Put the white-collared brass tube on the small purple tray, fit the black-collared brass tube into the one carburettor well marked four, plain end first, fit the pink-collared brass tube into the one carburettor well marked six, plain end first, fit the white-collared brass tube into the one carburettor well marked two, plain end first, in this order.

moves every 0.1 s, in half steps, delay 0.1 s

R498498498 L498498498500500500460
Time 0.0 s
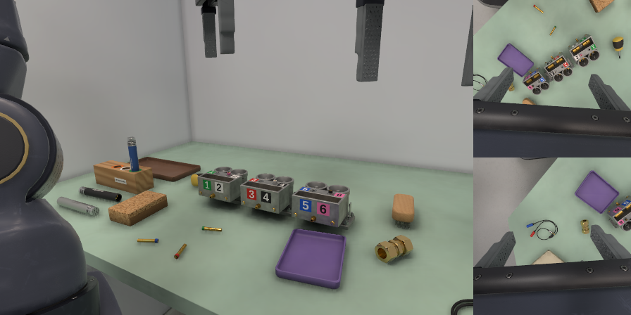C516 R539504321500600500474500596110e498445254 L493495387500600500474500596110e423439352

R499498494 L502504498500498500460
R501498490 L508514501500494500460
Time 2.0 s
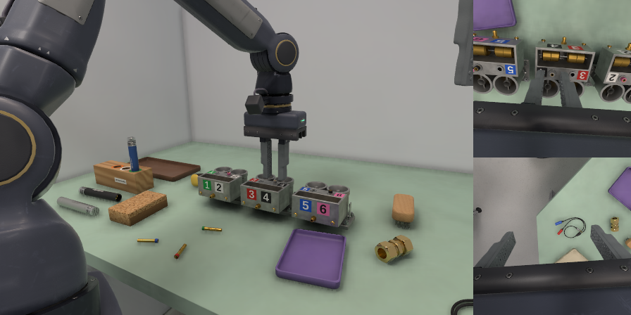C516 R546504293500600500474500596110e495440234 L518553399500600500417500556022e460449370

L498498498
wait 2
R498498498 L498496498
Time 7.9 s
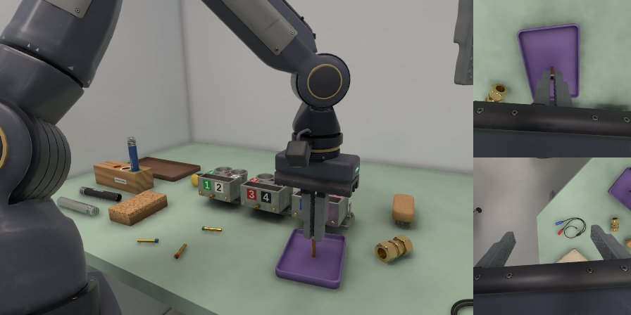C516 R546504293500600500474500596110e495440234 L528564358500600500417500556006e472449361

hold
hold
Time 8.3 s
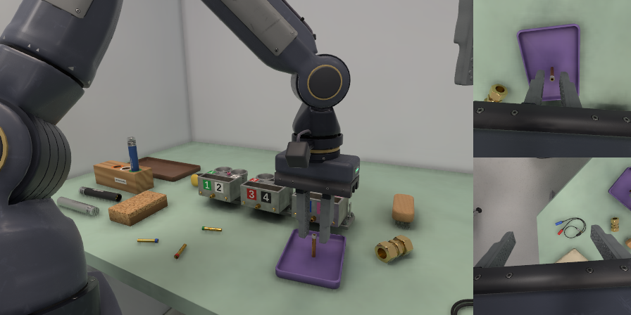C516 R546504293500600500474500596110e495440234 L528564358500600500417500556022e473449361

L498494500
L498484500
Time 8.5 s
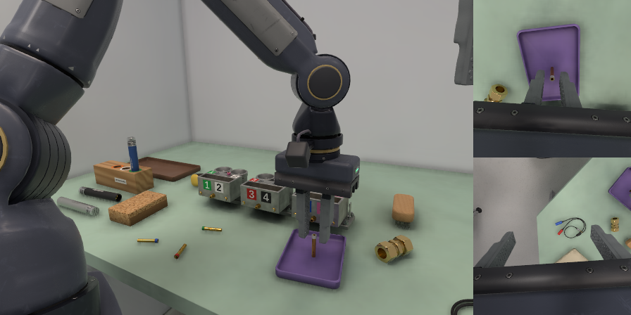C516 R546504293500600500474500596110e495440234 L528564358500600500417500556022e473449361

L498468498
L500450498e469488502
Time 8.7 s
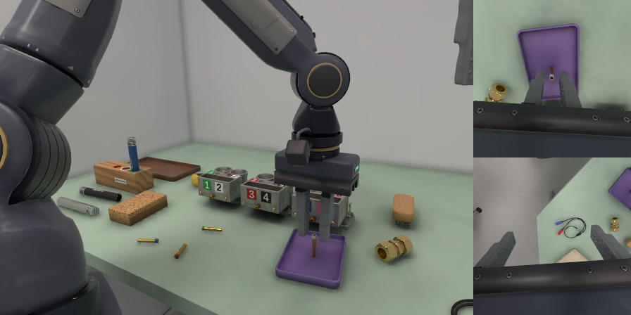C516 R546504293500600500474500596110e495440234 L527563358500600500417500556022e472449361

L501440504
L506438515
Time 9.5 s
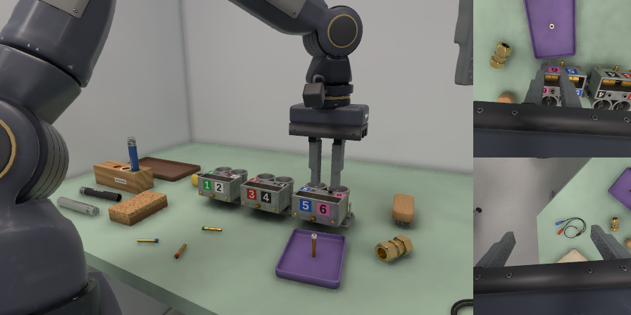C516 R546504293500600500474500596110e495440234 L537548375500600500417500556022e470450365

L516536532
L506532515
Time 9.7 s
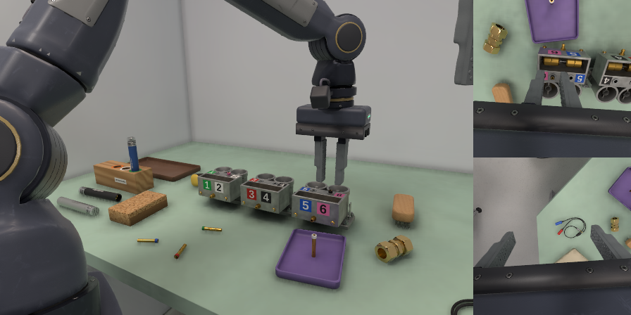C516 R546504293500600500474500596110e495440234 L540551381500600500417500556022e473453367

L500520502
hold
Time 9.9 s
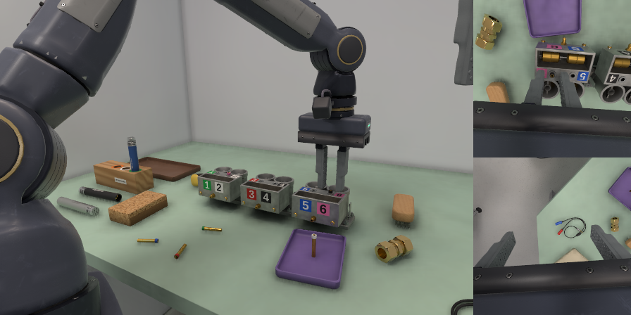C516 R546504293500600500474500596110e495440234 L541554383500600500417500556022e476455368

hold
hold
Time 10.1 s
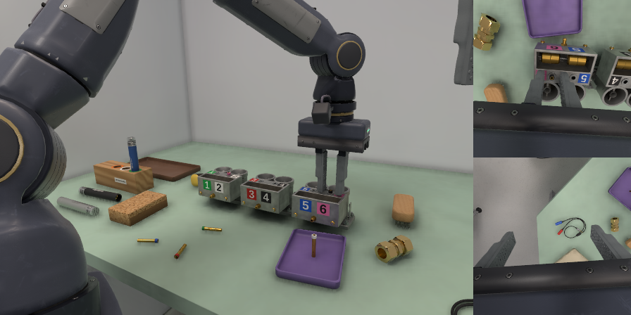C516 R546504293500600500474500596110e495440234 L541556383500600500417500556022e476455368

L498498498500500500478
hold
hold
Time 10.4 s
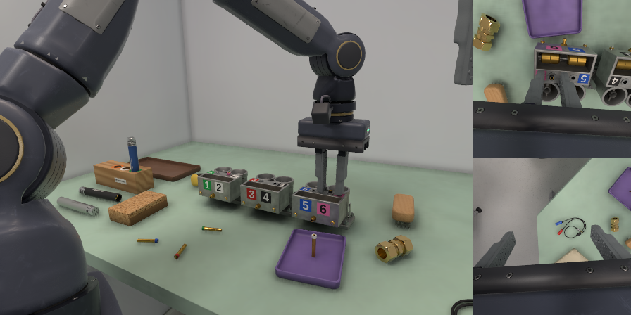C516 R546504293500600500474500596110e495440234 L541556383500600500417500556022e476455368

hold
hold
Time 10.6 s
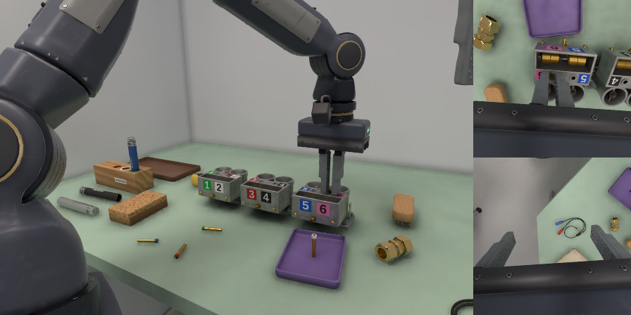C516 R546504293500600500474500596110e495440234 L541556383500600500417500556007e476455368

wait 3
L498490498
L498480498
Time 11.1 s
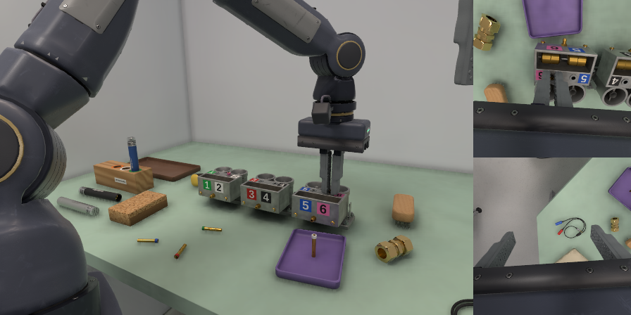C516 R546504293500600500474500596110e495440234 L541556383500600500417500556006e476455368

L498470498
L500462498
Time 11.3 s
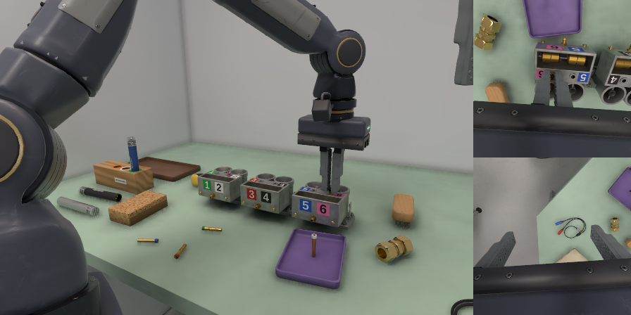C516 R546504293500600500474500596110e495440234 L541555383500600500417500556006e475454368

L500452498
L496448500
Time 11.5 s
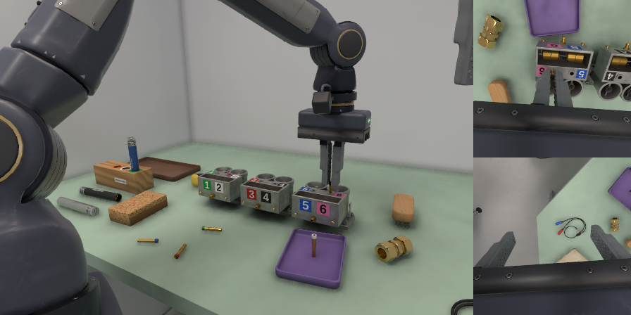C516 R546504293500600500474500596110e495440234 L541551383500600500417500556006e474453367

L485454508
L469460520
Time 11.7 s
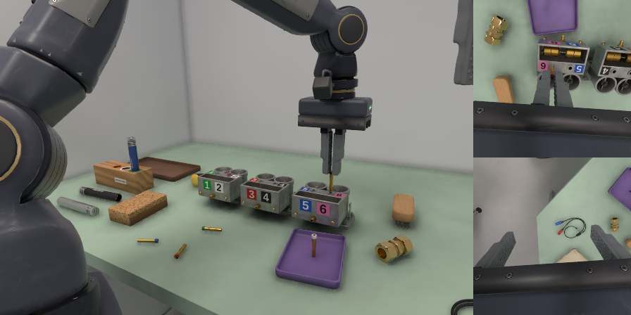C516 R546504293500600500474500596110e495440234 L541546383500600500417500556006e472452366

L445474536
L428486546
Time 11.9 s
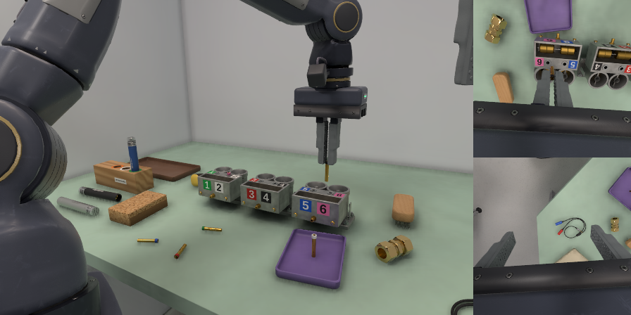C516 R546504293500600500474500596110e495440234 L538541385500600500417500556006e469450366

L419494551
L424500547
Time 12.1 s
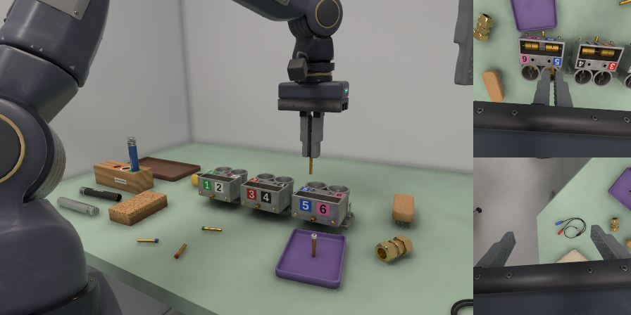C516 R546504293500600500474500596110e495440234 L531540390500600500417500556006e463448367

L439516537
L459530525
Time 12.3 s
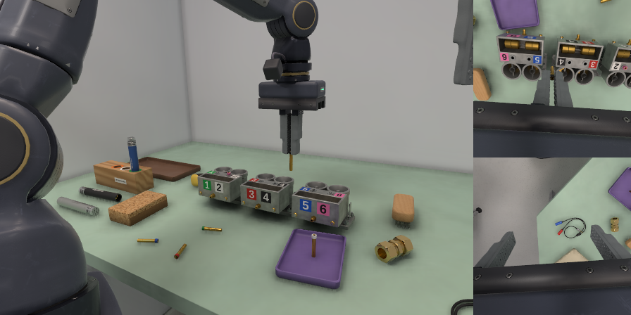C516 R546504293500600500474500596110e495440234 L523540395500600500417500556006e458447367

L480530512
L492522503
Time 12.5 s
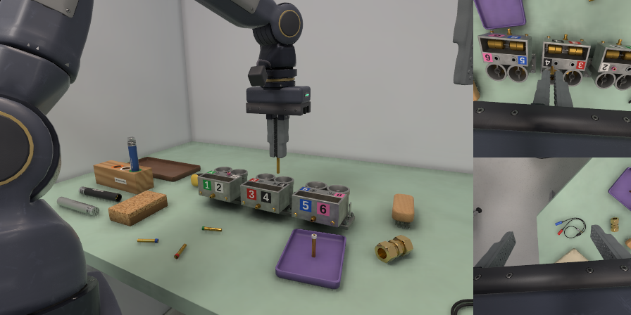C516 R546504293500600500474500596110e495440234 L518543398500600500417500556006e456447368

L498510498
L498502498
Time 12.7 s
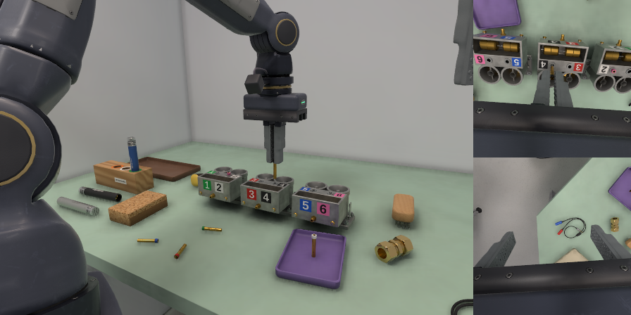C516 R546504293500600500474500596110e495440234 L518545399500600500417500556006e457447368

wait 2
L498502498
L500506498
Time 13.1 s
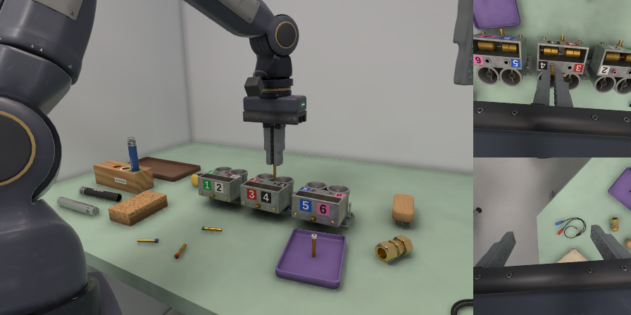C516 R546504293500600500474500596110e495440234 L518546399500600500417500556006e457447369

L498508498
L498508498
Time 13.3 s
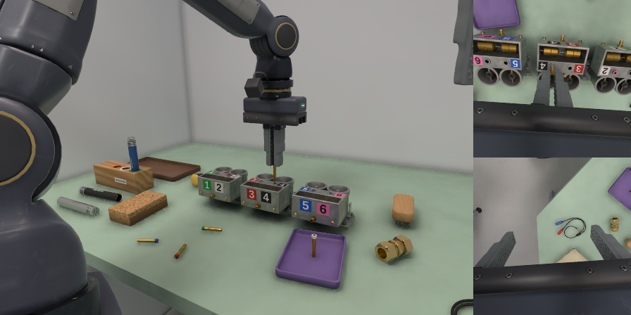C516 R546504293500600500474500596110e495440234 L518547399500600500417500556006e457448369

hold
hold
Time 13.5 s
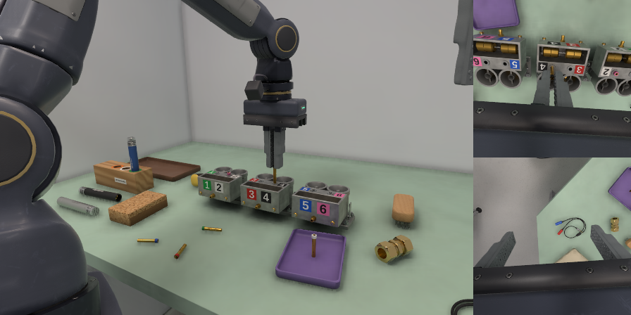C516 R546504293500600500474500596110e495440234 L518548399500600500417500556006e458448369

hold
L498502498
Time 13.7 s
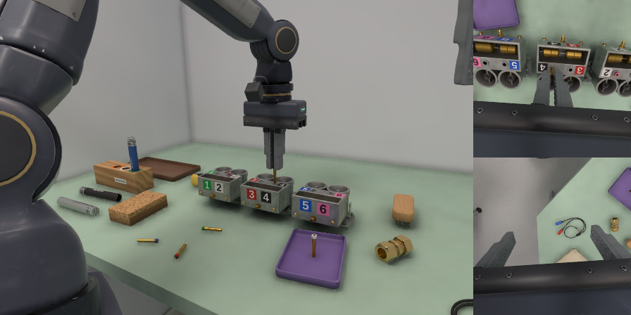C516 R546504293500600500474500596110e495440234 L518548399500600500417500556006e458448369

L498510498
L498518498
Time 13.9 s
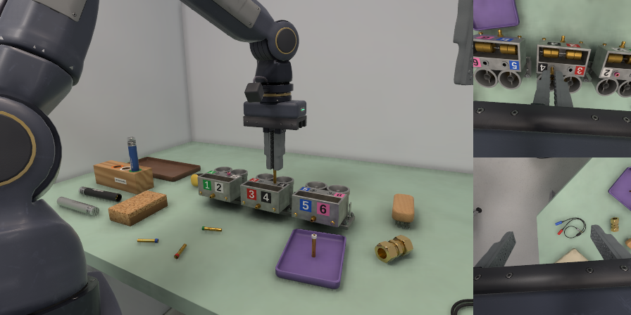C516 R546504293500600500474500596110e495440234 L518549399500600500417500556006e458448369

L498524498
L498526500
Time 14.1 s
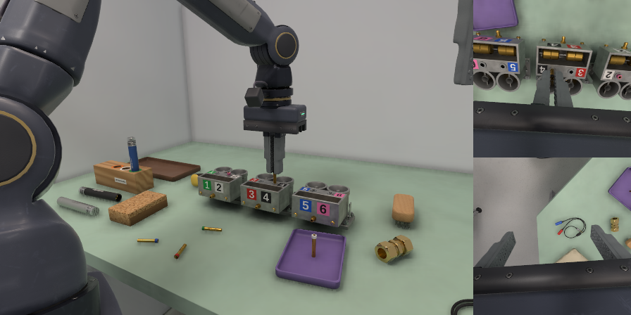C516 R546504293500600500474500596110e495440234 L518550399500600500417500556006e459448369

L498524500
L498516498
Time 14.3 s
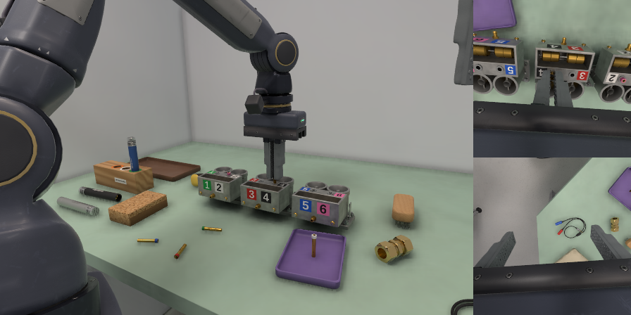C516 R546504293500600500474500596110e495440234 L518554399500600500417500556006e460449370

L498510498
L500504498
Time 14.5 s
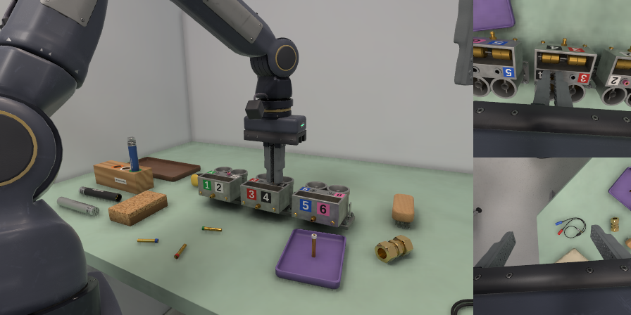C516 R546504293500600500474500596110e495440234 L518555399500600500417500556006e461450371

hold
hold
L498502498500500500516
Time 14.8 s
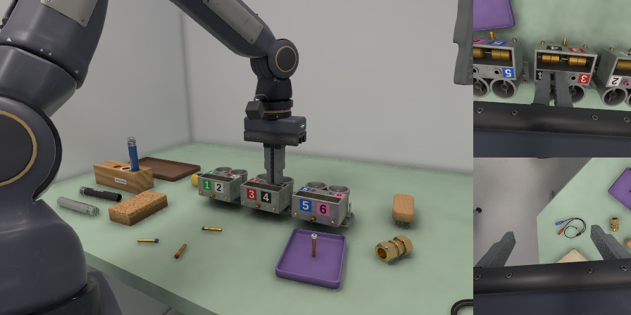C516 R546504293500600500474500596110e495440234 L518556399500600500417500556006e461450371

hold
hold
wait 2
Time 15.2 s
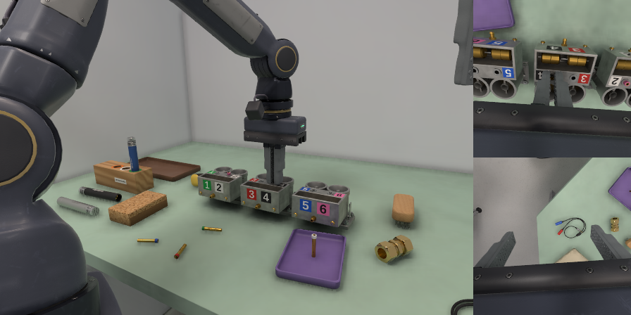C516 R546504293500600500474500596110e495440234 L518556399500600500417500556007e461450371

hold
L500496498
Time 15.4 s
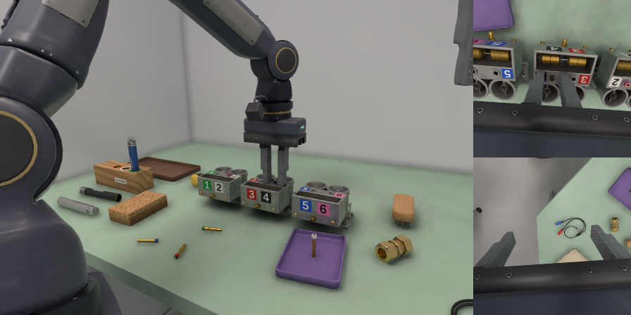C516 R546504293500600500474500596110e495440234 L517556399500600500417500556022e461450371

L500488498
L498478500
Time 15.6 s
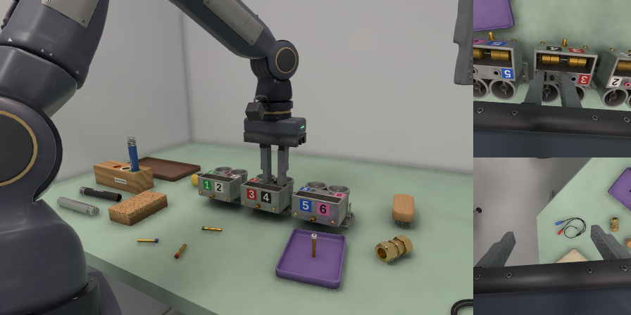C516 R546504293500600500474500596110e495440234 L518556399500600500417500556022e461450371

L487464506
L474456515
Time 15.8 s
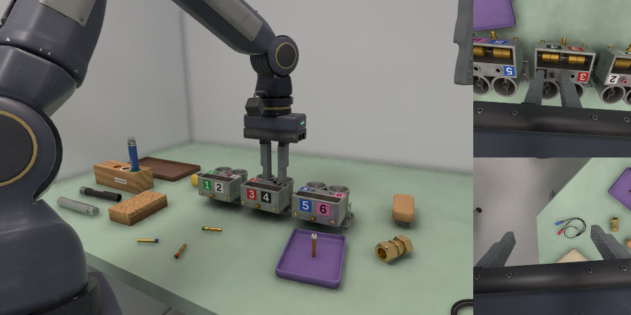C516 R546504293500600500474500596110e495440234 L517553399500600500417500556022e460449370

L448466532
L428484546
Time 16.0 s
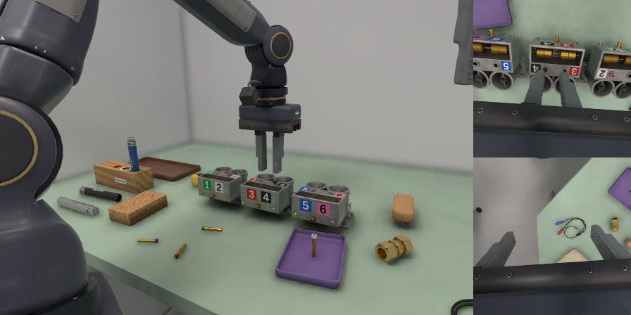C516 R546504293500600500474500596110e495440234 L514549401500600500417500556022e457448369

L415496554
L417502554
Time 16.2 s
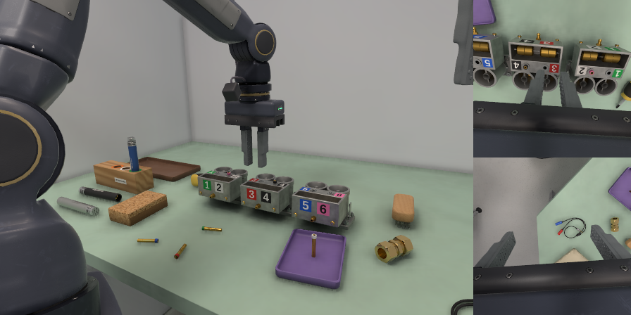C516 R546504293500600500474500596110e495440234 L506548406500600500417500556022e453447369

L435518540
L459534525
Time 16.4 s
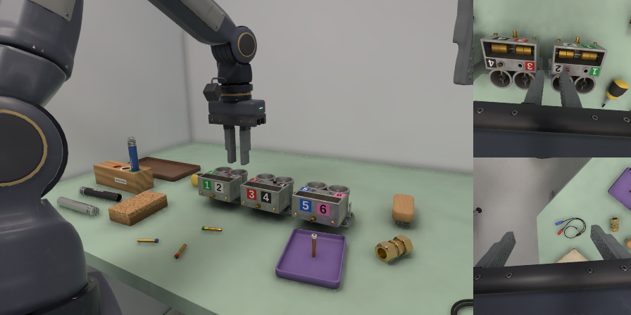C516 R546504293500600500474500596110e495440234 L498549412500600500417500556022e449446369

L480536512
L492526503
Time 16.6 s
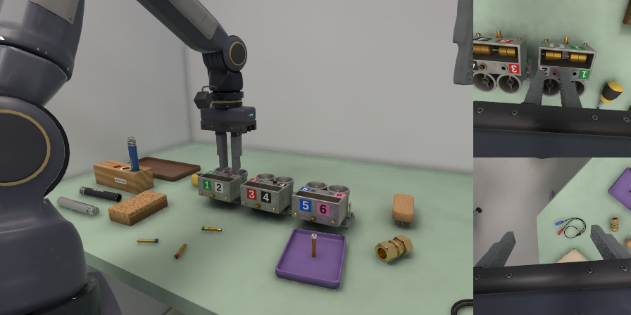C516 R546504293500600500474500596110e495440234 L495553414500600500417500556022e449447370

hold
L498502498
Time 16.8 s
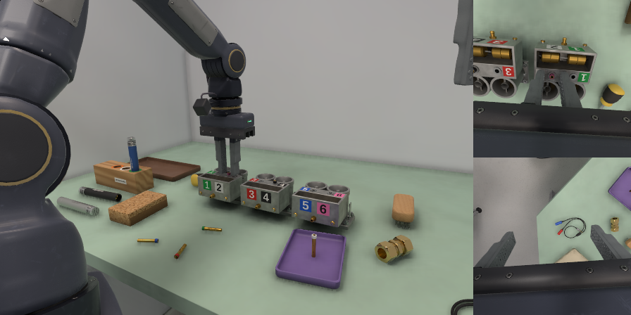C516 R546504293500600500474500596110e495440234 L494556415500600500417500556022e450448372

hold
hold
L500498498500500498478
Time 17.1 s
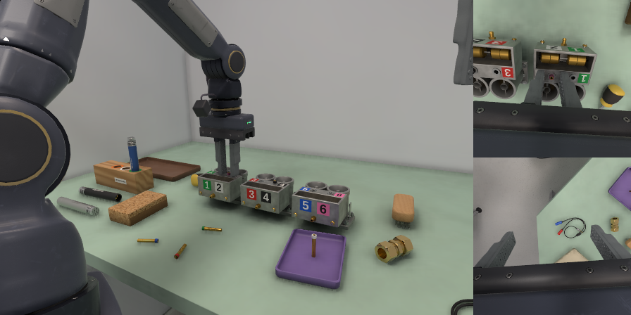C516 R546504293500600500474500596110e495440234 L494556415500600500417500556022e450448372

hold
L498498498500500500500
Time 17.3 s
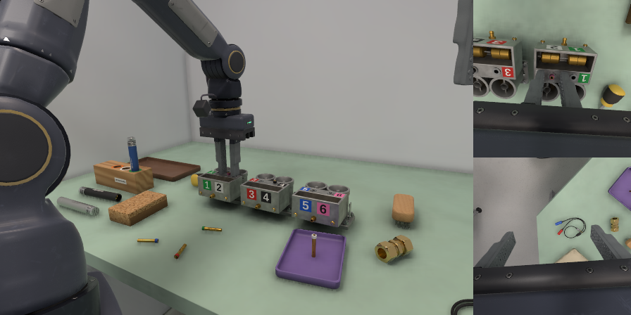C516 R546504293500600500474500596110e495440234 L494556415500600500417500556022e450448372

hold
hold
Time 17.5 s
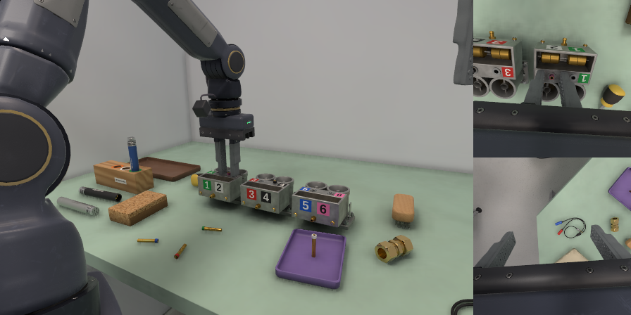C516 R546504293500600500474500596110e495440234 L494556415500600500417500556015e450448372

hold
L498498498
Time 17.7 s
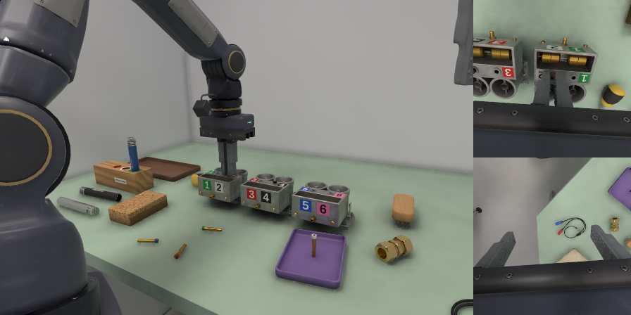C516 R546504293500600500474500596110e495440234 L494556415500600500417500556006e450448372

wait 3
L498490498
L498482498
L498470498
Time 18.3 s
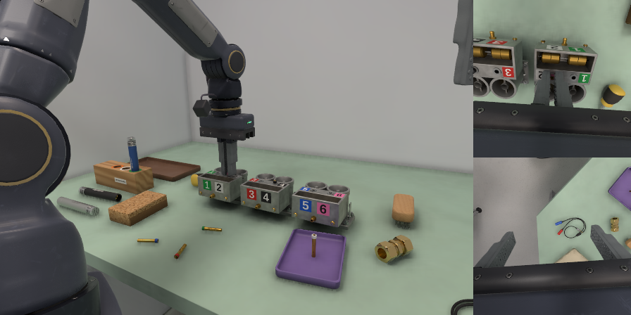C516 R546504293500600500474500596110e495440234 L494555415500600500417500556006e450448372

L498460498
L498452498
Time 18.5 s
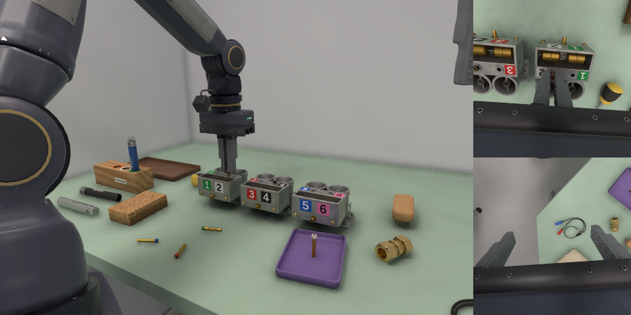C516 R546504293500600500474500596110e495440234 L494553414500600500417500556006e449447371

L502450496
L516452486
